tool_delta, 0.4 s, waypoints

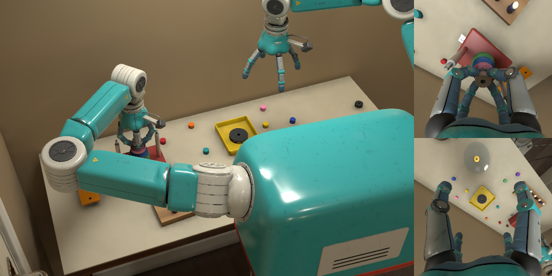R 168 925 1167, 0 100 0, -97 0 -26, 126, tips 0 -73 123, 72 0 123, 0 72 123, -72 0 123. L -194 1089 1067, 1 100 0, 24 0 -97, 22, tips 0 18 122, 18 0 122, 0 -18 122, -18 0 122. Base. Camera 1230, 0 71 70, 100 0 0

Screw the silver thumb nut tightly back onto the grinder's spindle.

R500500500500500500500 L499500499501500487508t500503500i504500500m500497500r497500500 B500500500
